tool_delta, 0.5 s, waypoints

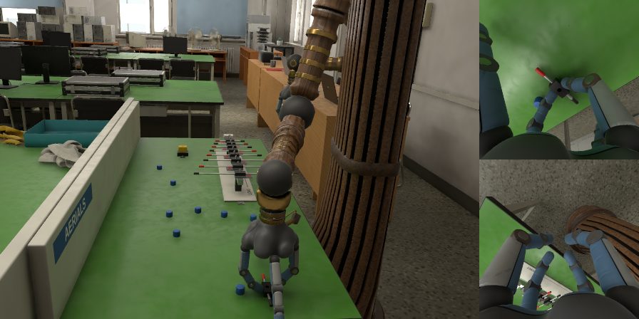R 274 460 2044, 0 100 0, 10 0 -99, 39, tips 0 -29 179, 29 0 179, 0 29 179, -29 0 179. L 91 605 861, 0 100 0, 99 0 11, 17, tips 0 19 177, 145 0 159, 0 -18 176, -145 0 158. Base. Camera 624, 1 31 95, 100 -4 0

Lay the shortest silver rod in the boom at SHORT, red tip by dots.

R500500500500500500501t500500500i500500500m500500500r500500500 L504499488500500500483t500460468i489500508m500552451r511500509 B500500500
